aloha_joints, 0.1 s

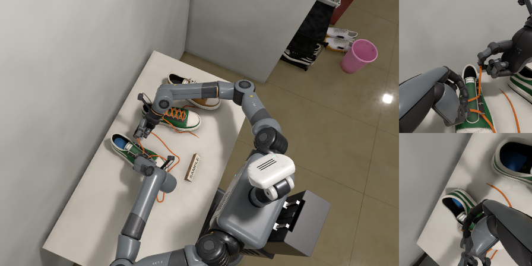R joints 43 53 -48 87 -79 58 -72, 574 -31 160, 1 98 -20, 21 -20 -96, 0, tips 17 41 108, 24 50 109, 6 45 64, -14 43 56. L joints 58 58 -69 126 -155 68 -65, 496 11 121, 22 -44 -87, -96 -28 -10, 0, tips 16 -39 107, 24 -50 108, 6 -44 69, -13 -41 61. Torso joints 657. Base. Camera 238 274 1452, 8 -35 -93, -86 -50 11
[1.020, 1.007, -1.197, 2.191, -2.702, 1.191, -1.137, 0.00, 0.016, -0.039, 0.107, 0.024, -0.050, 0.108, 0.006, -0.044, 0.069, -0.013, -0.041, 0.061, 0.759, 0.929, -0.832, 1.514, -1.380, 1.013, -1.264, 0.00, 0.017, 0.041, 0.108, 0.024, 0.050, 0.109, 0.006, 0.045, 0.064, -0.014, 0.043, 0.056, 0.657, 0.000, 0.000, 0.000]

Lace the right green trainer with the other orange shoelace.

[1.019, 1.007, -1.198, 2.191, -2.703, 1.191, -1.137, 0.00, 0.017, -0.040, 0.107, 0.024, -0.049, 0.107, 0.006, -0.044, 0.068, -0.013, -0.041, 0.061, 0.730, 0.870, -0.784, 1.450, -1.320, 1.012, -1.584, 0.00, 0.018, 0.046, 0.105, 0.024, 0.045, 0.106, 0.006, 0.045, 0.064, -0.013, 0.043, 0.056, 0.657, 0.000, 0.000, 0.000]
